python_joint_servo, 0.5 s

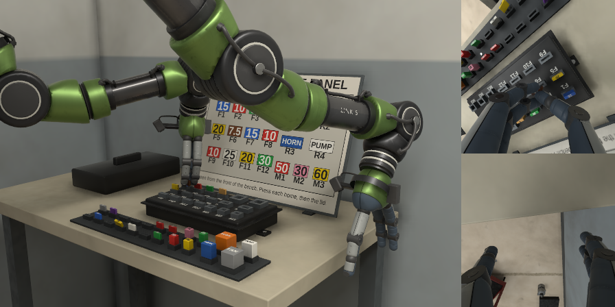R joints 18 37 41 -13 -116 -19, 569 -400 5, 0 0 -100, 100 0 0, 126, tips 0 -75 146, 12 74 147, -12 74 147. L joints -28 21 81 -29 -99 -109, 535 13 78, -21 -10 -97, 61 76 -21, 0, tips 0 4 143, 12 -7 146, -12 0 143. Torso joints 753. Base. Camera -225 -773 376, 73 64 -22, 66 -75 -1
right.servo_j([0.309, 0.652, 0.707, -0.219, -2.022, -0.337])
right.gripper.move(0.126)
right.move_thumb(0.000, -0.075, 0.146)
right.move_index(0.012, 0.074, 0.147)
right.move_middle(-0.012, 0.074, 0.147)
left.servo_j([-0.482, 0.365, 1.417, -0.502, -1.735, -1.905])
left.gripper.move(0.000)
left.move_thumb(0.000, 0.004, 0.143)
left.move_index(0.012, -0.007, 0.146)
left.move_middle(-0.012, 0.000, 0.143)
torso.move(0.753)
base.move(0.000, 0.000, 0.000)

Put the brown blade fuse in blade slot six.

right.servo_j([0.309, 0.653, 0.704, -0.218, -2.021, -0.337])
left.servo_j([-0.481, 0.365, 1.407, -0.502, -1.724, -1.898])
left.move_thumb(0.000, -0.016, 0.131)
left.move_index(0.012, 0.017, 0.132)
left.move_middle(-0.012, 0.014, 0.135)
